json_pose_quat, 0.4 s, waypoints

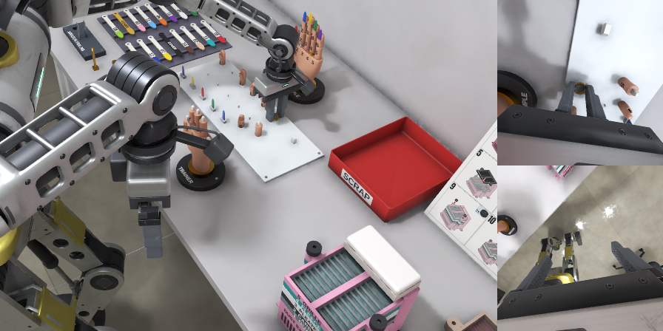R 296 -274 1157, 0 0 -100, 0 -100 0, 110. L 564 295 820, 0 0 -100, -89 -46 0, 21. Base. Camera 334 -767 1758, 11 68 -72, 99 -10 6
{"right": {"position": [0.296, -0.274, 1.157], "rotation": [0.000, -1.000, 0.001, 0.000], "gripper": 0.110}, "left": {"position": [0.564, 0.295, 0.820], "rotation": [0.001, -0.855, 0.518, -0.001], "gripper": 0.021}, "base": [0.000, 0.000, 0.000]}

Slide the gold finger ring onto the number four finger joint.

{"left": {"position": [0.549, 0.280, 0.859], "gripper": 0.017}}
